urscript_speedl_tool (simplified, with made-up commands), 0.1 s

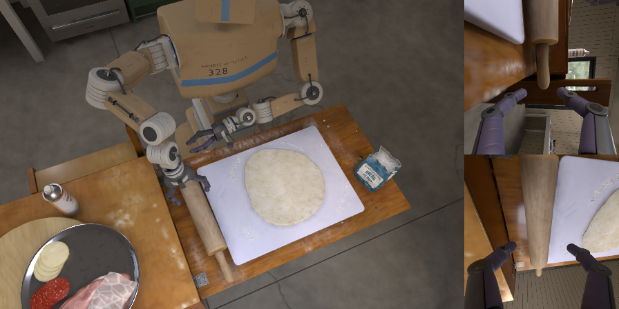R -105 1096 386, 27 94 -19, 90 -18 40, 85, tips 0 -51 146, 0 51 147. L -125 1193 614, -86 13 -49, -12 -99 -5, 50, tips 0 34 146, 0 -33 147. Camera 1232, 2 90 44, 100 -2 0

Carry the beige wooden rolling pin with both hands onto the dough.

right: speedl(in_tool([0.018, -0.015, 0.096, 0.00, 0.00, 0.00]), a=5)
right: rq_move(92)
right: set_thumb([0.000, 0.000, 0.000])
right: set_index([0.000, 0.000, 0.000])
left: speedl(in_tool([-0.002, 0.005, 0.057, 0.00, 0.00, 0.00]), a=5)
left: rq_move(170)
left: set_thumb([0.000, -0.022, 0.001])
left: set_index([0.000, 0.011, 0.000])
